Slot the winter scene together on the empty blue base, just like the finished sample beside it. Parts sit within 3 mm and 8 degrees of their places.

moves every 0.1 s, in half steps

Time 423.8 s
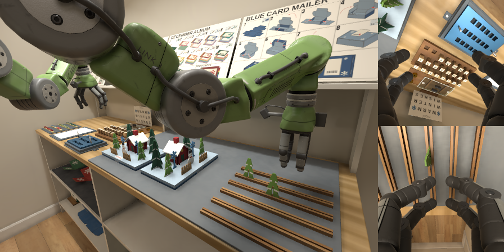C516 R567556355500600500562500578012t518486646i518515647m482514647r482486646e500509320 L382528467500598521401498511085t518550647i518449646m482449646r482551646e382507388

hold
hold
R500498500
hold
hold
hold
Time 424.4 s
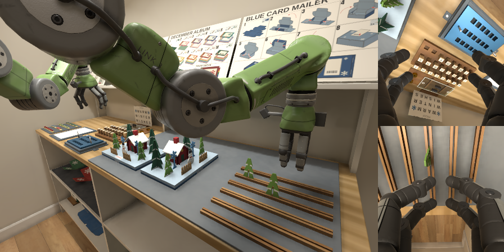C516 R567556355500600500562500578012t518486646i518515647m482514647r482486646e500509320 L382528467500598521401498511085t518550647i518449646m482449646r482551646e382507388

R482508487
R467520476501502501500
R472538477
R484552487
R493562496
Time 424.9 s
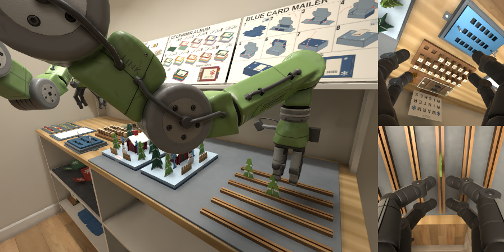C516 R562566351500600500563500578012t518486646i518515647m482514647r482486646e494513316 L381528467500598521401498511085t518550647i518449646m482449646r482551646e382507388

R499560499
R500546500
R499532499
hold
R497502497
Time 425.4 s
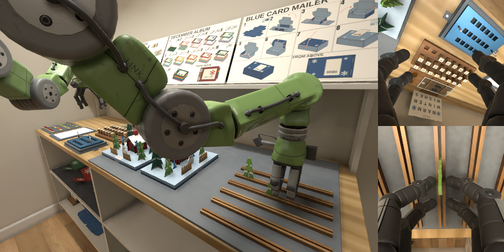C516 R562575351500600500563500578012t518486646i518515647m482514647r482486646e493515316 L382528467500598521401498511085t518550647i518449646m482449646r482551646e382507388

hold
Rt500502501i500497500m500497500r500503500
Rt500504501i500495500m500495500r500505500
Rt500504500i500495500m500495500
Rt500506500i500495500m500495500r500505500
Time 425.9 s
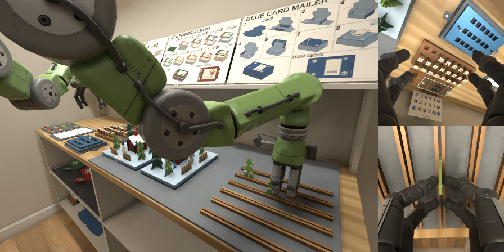C516 R562575351500600500563500578004t518490647i518510647m482510647r482490647e493515316 L382528467500598521401498511085t518550647i518449646m482449646r482551646e382507388

Rt500506500i500495500m500495500r500505500
Rt500505500i500495500m500495500r500505500
Rt500506497i500490495m500491496r500508496
Rt500518489i500472483m500475484r500525485
Rt500529480i500459469m500462470r500538471
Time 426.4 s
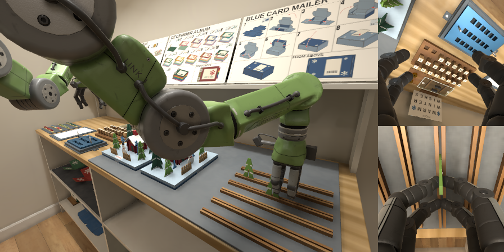C516 R562575351500600500563500578000t518494646i518507646m482505646r482495646e493515316 L382528467500598521401498511085t518550647i518449646m482449646r482551646e382507388

Rt500531478i500457465m500459466r500541467
Rt500531478i500457465r500541467
Rt500530479
hold
R499494499
R499486499
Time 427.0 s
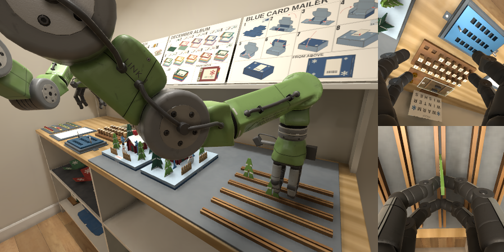C516 R562575351500600500563500578000t518495646i518507646m482504645r482495645e493515316 L382528467500598521401498511085t518550647i518449646m482449646r482551646e382507388

R494470500
R482458504
R453454516
R425460527
R410466534
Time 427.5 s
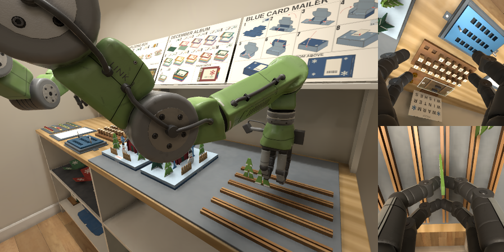C516 R555566354500600501563499578000t518495646i518507646m482504645r482495645e487516315 L382528467500598521401498511085t518550647i518449646m482449646r482551646e382507388

R404470537
R404472537499500501500
R404472537
R404472537
R405472536
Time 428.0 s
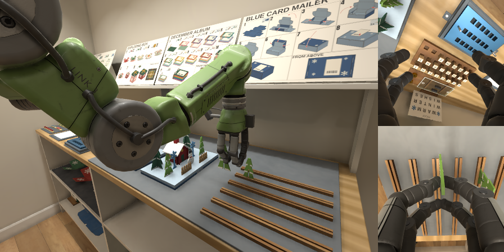C516 R528557364501600500563499578000t518495646i518507646m482504645r482495645e474518313 L382528467500598521401498511085t518550647i518449646m482449646r482551646e382507388

R404472534
R402472536
R402472536
R404472537
R405474536
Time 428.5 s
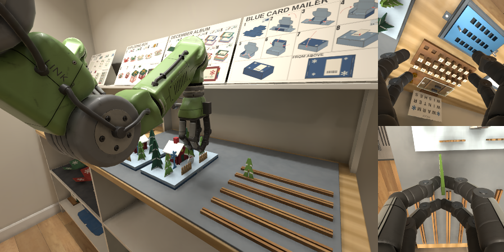C516 R502549374501600500563499578000t518495646i518507646m482504645r482495645e467515311 L381528467500598521401498511085t518550647i518449646m482449646r482551646e382507388

R408480533
R427496526
R453510516
R476512507
R493508501
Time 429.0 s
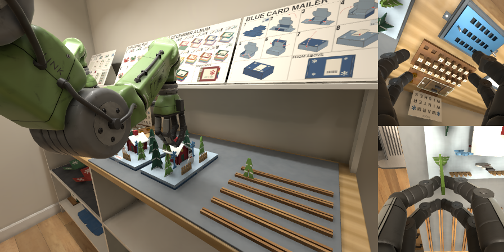C516 R486549380500600500563500578000t518495646i518507646m482504645r482495645e464514312 L381528467500598521401498511085t518550647i518449646m482449646r482551646e382507388

hold
hold
Re496464484
Re496464484
R500500497
hold
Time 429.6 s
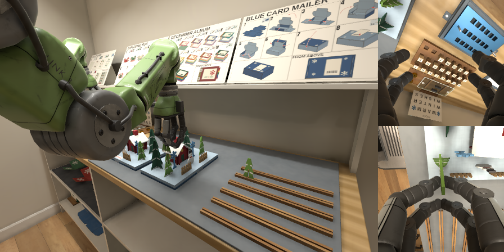C516 R486549380500600500563500578000t518495646i518507646m482504645r482495645e464514312 L381528467500598521401498511085t518550647i518449646m482449646r482551646e382507388

R500502497503500500500
R500508497506500497500
R497512497507500496500
R497512497504500499500
R500510497e500502497
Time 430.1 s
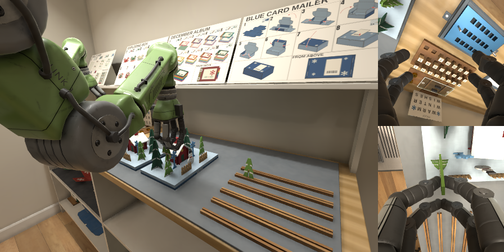C516 R486552381502600504563496578000t518495646i518507646m482504645r482495645e463518310 L381528467500598521401498511085t518550647i518449646m482449646r482551646e382507388

R501510499e500500497
R500506497e501500499
R500502497e500502500
Re500500500
hold
Ri500456464
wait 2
R501500496
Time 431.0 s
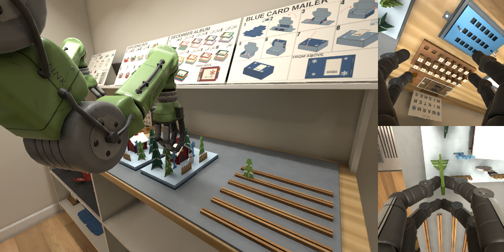C516 R486553381501600504563496578000t518495646i518507646m482504645r482495645e463518309 L381528467500598521401498511085t518550647i518449646m482449646r482551646e382507388

hold
hold
hold
R500518497
R500538497
R500540497
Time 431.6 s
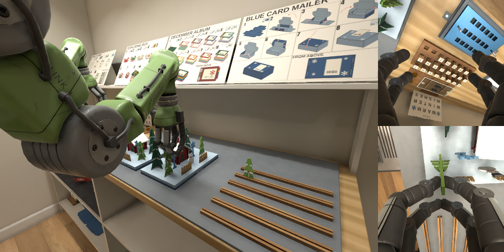C516 R486557380501600503563497578000t518495646i518507646m482504645r482495645e463519309 L381528467500598521401498511085t518550647i518449646m482449646r482551646e382507388

R499532499
R500530497
R500532497
R500536497
R500538497
